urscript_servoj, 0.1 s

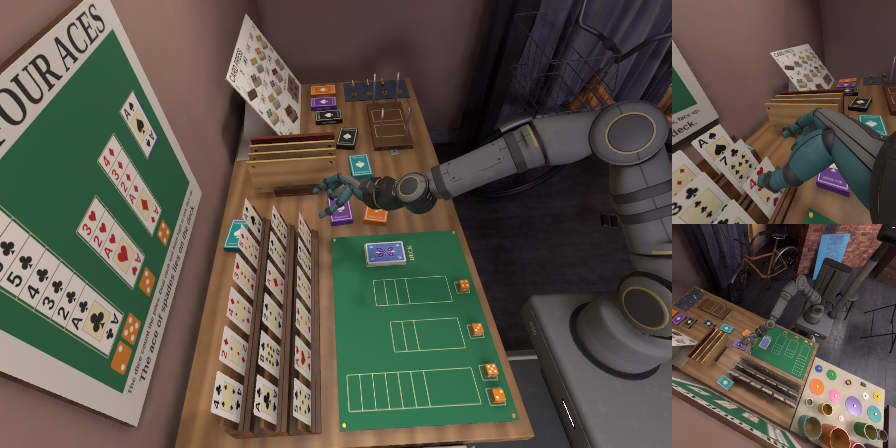R joints 75 44 55 101 34 -25 7, 595 -298 962, 85 15 -50, 18 -98 0, 40, tips 12 3 104, 12 76 106, 5 36 62. Torso joints 494. Base. Camera 560 235 1524, 1 -64 -77, -100 4 -4
servoj([1.3112, 0.7702, 0.9538, 1.7656, 0.5961, -0.4408, 0.1235])
rq_move(128)
set_thumb([0.012, 0.003, 0.104])
set_index([0.012, 0.076, 0.106])
set_middle([0.005, 0.036, 0.062])
set_torso([0.494])
set_base([0.000, 0.000, 0.0000])

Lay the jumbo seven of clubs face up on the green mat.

servoj([1.2760, 0.9311, 1.0343, 1.7922, 0.4325, -0.7668, 0.3097])
set_thumb([0.013, 0.003, 0.104])
